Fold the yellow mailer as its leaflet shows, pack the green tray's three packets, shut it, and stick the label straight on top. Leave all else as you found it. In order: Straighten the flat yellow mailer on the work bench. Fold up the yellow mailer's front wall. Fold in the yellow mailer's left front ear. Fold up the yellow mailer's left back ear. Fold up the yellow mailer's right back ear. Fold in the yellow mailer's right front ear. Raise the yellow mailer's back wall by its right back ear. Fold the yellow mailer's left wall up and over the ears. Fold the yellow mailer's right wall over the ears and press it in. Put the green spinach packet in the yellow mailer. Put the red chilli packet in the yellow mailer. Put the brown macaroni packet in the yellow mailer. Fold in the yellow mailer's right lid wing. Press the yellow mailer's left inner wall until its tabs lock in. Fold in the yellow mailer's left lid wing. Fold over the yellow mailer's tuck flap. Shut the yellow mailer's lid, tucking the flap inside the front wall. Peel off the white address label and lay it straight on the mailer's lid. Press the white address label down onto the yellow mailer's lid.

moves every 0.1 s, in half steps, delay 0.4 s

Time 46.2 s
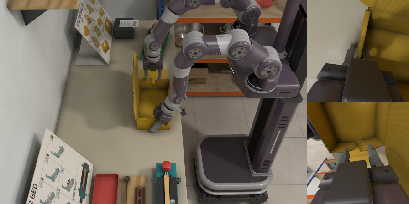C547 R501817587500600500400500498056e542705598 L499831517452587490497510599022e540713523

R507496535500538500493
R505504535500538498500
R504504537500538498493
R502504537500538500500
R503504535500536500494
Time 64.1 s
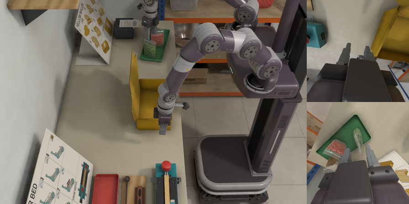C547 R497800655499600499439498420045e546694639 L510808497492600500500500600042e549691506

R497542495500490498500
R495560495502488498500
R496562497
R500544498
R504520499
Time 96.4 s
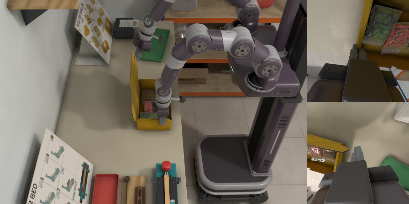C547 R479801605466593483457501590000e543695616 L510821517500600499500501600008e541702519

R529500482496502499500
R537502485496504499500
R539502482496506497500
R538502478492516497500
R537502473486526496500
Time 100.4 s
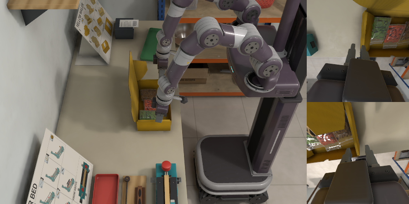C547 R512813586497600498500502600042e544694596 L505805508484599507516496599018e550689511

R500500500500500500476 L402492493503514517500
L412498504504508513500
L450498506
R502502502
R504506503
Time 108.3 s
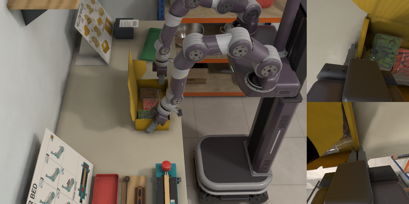C547 R512822585500600500499500600008e540701594 L494831516450586490495509599018e540714522

hold
hold
hold
hold
L500524498
hold
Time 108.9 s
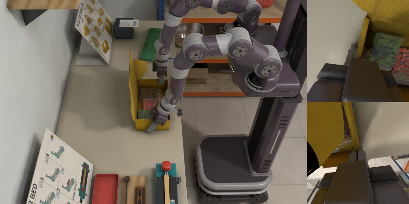C547 R512822585500600500499500600008e540702594 L494831516452587490495509599018e540714522

L500524498495496505504
L501520496
L501520496497498506500
L501522496
L501524496
L501528496
hold
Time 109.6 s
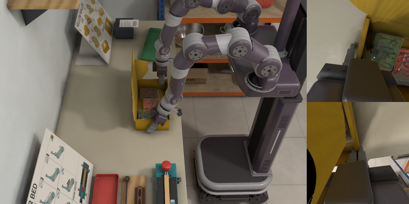C547 R512822585500600500500500600008e540701594 L494831516452587489494510599022e540714523

L501530496
hold
hold
R500506500 L501520496497498506508
R500510500 L500508498499500504510
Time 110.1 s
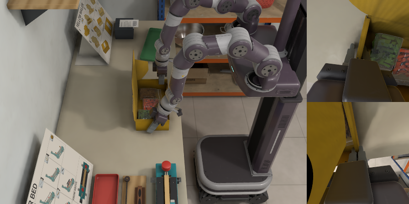C547 R512822585500600500500500600008e540701594 L494831516452587489494510599022e540714522

R500514500 L505496509509504497500
R500518500 L512478514518510487500
L511456508514508476500
L508440499505504468500
L505422493504504464500
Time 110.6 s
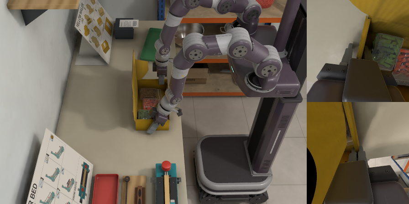C547 R512822585500600500500500600008e540701594 L495831516453588489495509599032e540714522

L504410485503508466487
L495422465503520482500
L488448446502530500486
L482462436503536509500
L473466437502538512492
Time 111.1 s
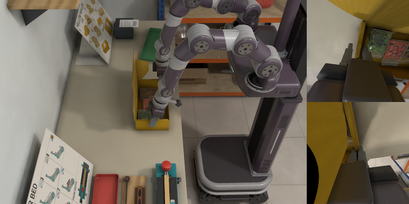C547 R512822585500600500500500600008e540701594 L497817516476597500501501600032e543702519

L456470445504536515500
L434474455506532515500
L408484478506524515500
L399492496506514515500
L430498505
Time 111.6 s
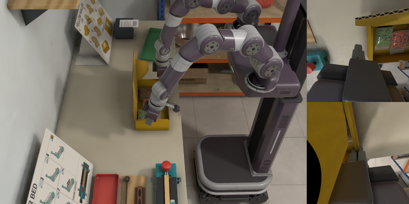C547 R512822585500600501500499600008e540701594 L493804502474596508529500596000e549694508

hold
L495498503499498504500
hold
hold
hold
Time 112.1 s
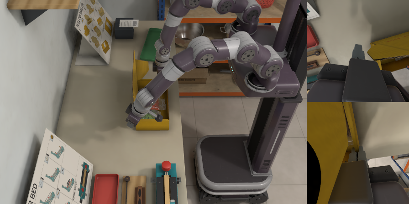C547 R512822585499600501500499600008e541701594 L474801497467593517544499590000e544703503

hold
L503498523498500498500
L510496540
L519496535500498498500
L527500518500496498500
L536504516500496498500
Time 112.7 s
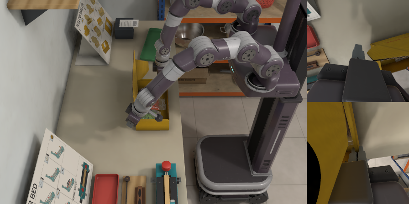C547 R512822585499600501500499600008e540701594 L474801498465592517543500590000e544703503

L537502520500494500500
L539502524500484500500
L536502528500472498500
L534502532502466498500
L529502535504468499500
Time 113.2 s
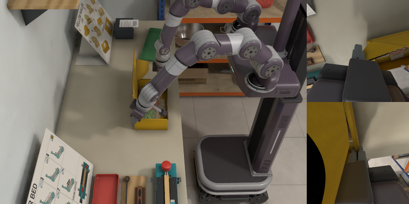C547 R512822585500600501501499600008e540701594 L479800503466593515541500591000e547698506

L523504532507470497500
L520508529510474498500
L518508529512476498500
L517508531512478498500
R502518500 L506506539509486497500
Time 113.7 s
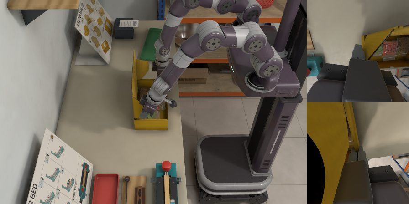C547 R512822585500600501501500600008e540701594 L488800510463592509519498598000e551692512

L493502547506496499500
L478502547506500499500
L467500543506500501500
L454502533504500501500
L444500524504500501500
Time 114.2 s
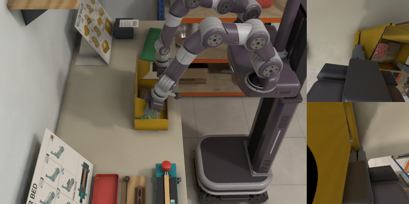C547 R512822585500600501501499600008e540702594 L492802518462592510499489599000e552692517

L444500511
L451500504
L465498501
L482496501
L508496499500500502500
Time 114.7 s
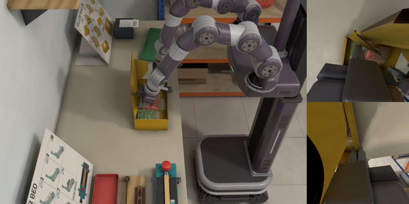C547 R512822585499600500501500600008e540701594 L483802528463592514498485599000e546694521

L533496495
L553498486498500502500
R504518501500496500512 L561500475496500499500
L555502462494500499500
L548498451494502499500
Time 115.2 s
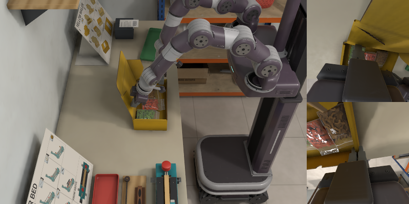C547 R511822585499600500502500600008e540701594 L477802528463592514499484599000e543697521

Re500498502 L553478448497512493500e517466466
L556460452500520488500
L539470470500516490500
hold
L506502499
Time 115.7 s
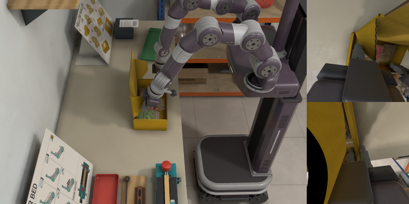C547 R511824585500600500500500600020e540703594 L489802520462592511499487599000e552692517

hold
hold
R498456502498502510500 L502470510494514501500
R491422503499504518489 L501442518485528504500
R490436502505504519500 L500426524483534505500
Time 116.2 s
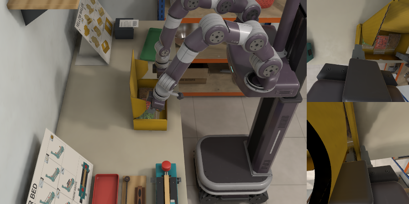C547 R512824585500600500500500600020e540703594 L497797514469594515509488599000e554686512

R491478503509502518488 L500428526483534503500
R490500500512502516500 L496432528482534501500
R492504499512502514500 L491432531482534501500
R496506499506500511500 L486432538484534501500
R500510500 L478432549484534501500
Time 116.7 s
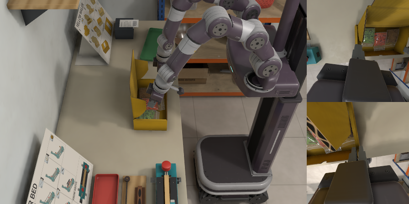C547 R510813585490599501502499600009e545693594 L497787517469594512524496597000e557678515

R502512502 L470434560484534500500
R502516502 L463436567482534497500
R502522502 L455444570482534497500
R502526502 L444452570484534498500
L428480562488532500500
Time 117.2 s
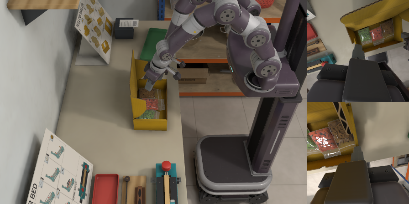C547 R508815585479597508503492600000e546695591 L493770526470595506553511584000e564670523

L419506552492528501500
L445514530496518501500
L478506511
hold
hold
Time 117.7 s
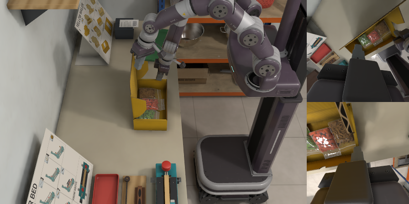C547 R508815585479597508503492600000e546695591 L481756543473596500575521562000e558674532

hold
hold
L498500500
L498500500
hold
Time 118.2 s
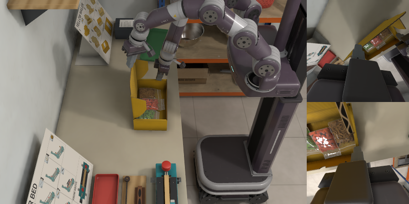C547 R508815585479597508503492600000e546695591 L474758547472596500580523556000e553680534

hold
R501514504
R501506504498500498500
R499500506486498500500
R493494507473494504500
R489492508469492507500
R491490509469490505500
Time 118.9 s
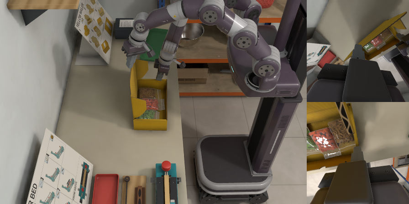C547 R508815585479597508503492600000e546695591 L473758546472596500580523556000e553680534

R495492507467490503500
R495494505465490503500
R493496505463490504500
R491500503461490504500
R491502503461490504500
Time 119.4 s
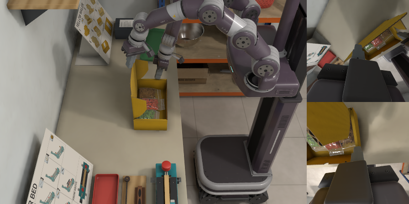C547 R506814586476596487497513599000e543693600 L473758547472596500580523556000e553680534

R491500505463490504500
R493504503471492504500 L502504498
R498514502 L502512498500498500500
R500518500496500501500 L505516497
R500516500498500502500 L505516497
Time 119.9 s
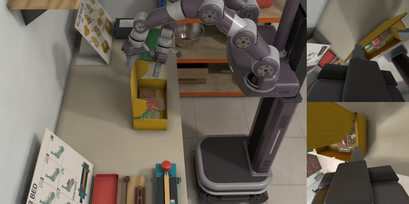C547 R504813587477586454488544589000e539697615 L473758547472596500580523556000e553680534

R502512500 L515516496
R502510500 L533518497
L549522498
L561526497
L565530496
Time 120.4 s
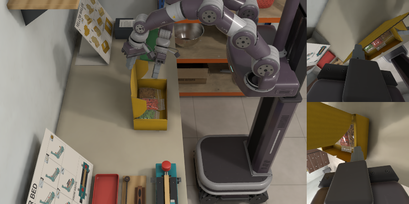C547 R503816588477578442484556582000e536704621 L473760547472596500579523556000e553680534

L565534496
L561540497
L551540498
L543542499498504498500
L533546499496508497500
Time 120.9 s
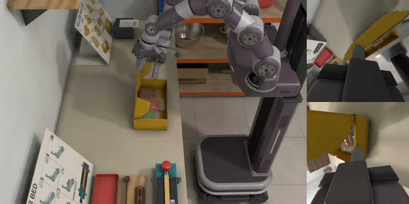C547 R503816588477578441484556581000e535705621 L485762546471596500579524556000e561673534

L522556499494516497500
L514564498494526499500
L514566498492530501500
L517568497490532500500
L519570497490532500500
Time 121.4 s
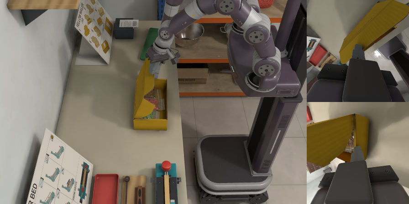C547 R503816588477578441484556581000e535705621 L499768546472596500581523554000e566670534

L521568495490534500500
L519564497490534500500
L510556498490532498500
L504524499492530499500
L500476500494524501500
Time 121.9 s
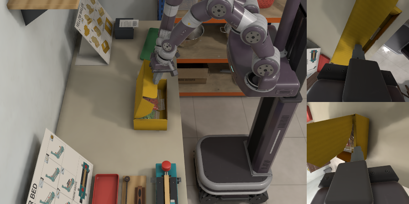C547 R503816588477578441484557581000e535705621 L502785546472596500592526530000e561676536

L498438500494516501500
L492418499
L480414501
L467418501
L451428500501500496535
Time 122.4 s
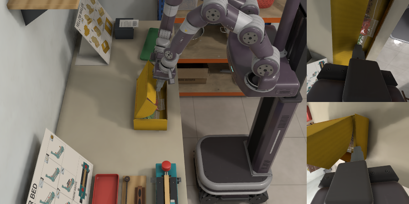C547 R503817588477578441484557581000e536705621 L504792546472596501596528503000e558679536

L437444500502500490500
L423466500500500484540
L409490500499500480525
L423504498500500484500
L462506498501500492500
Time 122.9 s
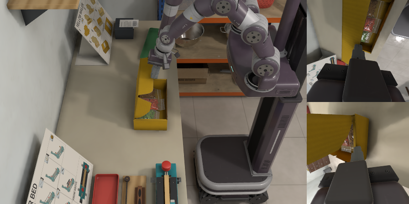C547 R503817588477578442484556581000e535705621 L498772546473596500596527499013e564671534

hold
hold
L502498500
hold
hold
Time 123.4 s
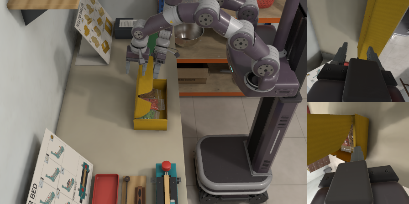C547 R503817588478578441484557581000e536705621 L480768546487599500599513499060e550684534

L504498499
L504498499
hold
hold
L518518501
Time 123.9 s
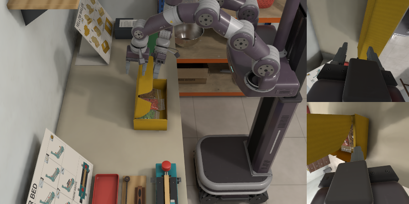C547 R503817588477578441484556581000e536705621 L480768546486599500599514499060e550684535

L534538501500502500500
L532548501
L520548499
L512546500
L508542499500500500487
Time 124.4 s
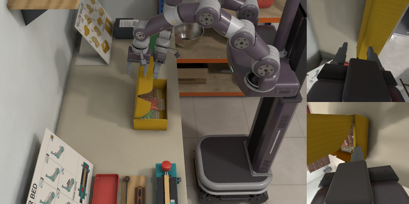C547 R503817588477578441484556581000e536705621 L482771546487599500599513499060e551683535

L502536498
L502530498500500502494
L522524499
L545520499500500500504
L551522498
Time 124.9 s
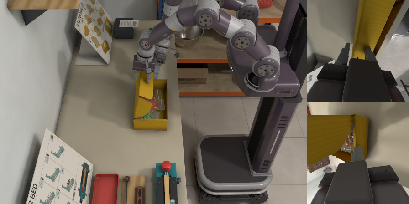C547 R503817588477578442484556581000e535705621 L487782547487599500599513498047e550685535

L549530498500500500506
L545544497
L541552498500500500508
L533556497
L525554498500500500513
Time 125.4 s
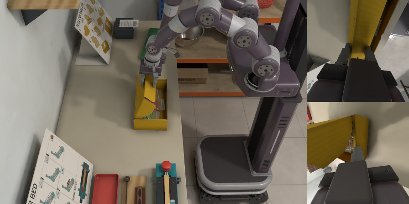C547 R503817588477578442484556581000e535705621 L495788546486599500599514498052e552684536

L514552498
L506552499498500498506
L498552500
L492544499500500500500
L494528499
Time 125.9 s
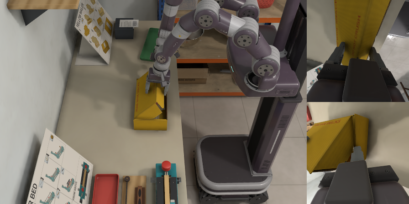C547 R503817588477578442484556581000e535705621 L503801546485599501599515498075e551687537

hold
L500506500
hold
hold
hold
